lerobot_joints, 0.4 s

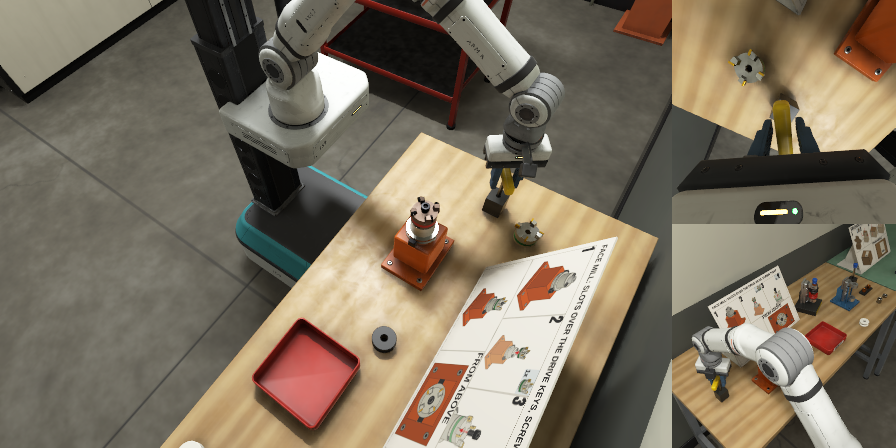R joints 0 33 92 0 56 -125, 635 4 100, 0 1 -100, -82 -57 0, 32. Torso joints 416. Base. Camera 743 -632 864, -37 39 -84, 80 60 -8
{"j1.pos": -0.3, "j2.pos": 32.8, "j3.pos": 91.6, "j4.pos": 0.4, "j5.pos": 55.7, "j6.pos": -124.7, "grip.pos": 29, "t1.pos": 415.8, "forward.pos": 0.0, "left.pos": 0.0, "turn_left.pos": 0.0}

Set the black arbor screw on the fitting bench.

{"j1.pos": 0.0, "j2.pos": 30.1, "j3.pos": 89.5, "j4.pos": 0.1, "j5.pos": 60.5, "j6.pos": -124.3, "grip.pos": 20, "t1.pos": 415.9, "forward.pos": 0.0, "left.pos": 0.0, "turn_left.pos": 0.0}
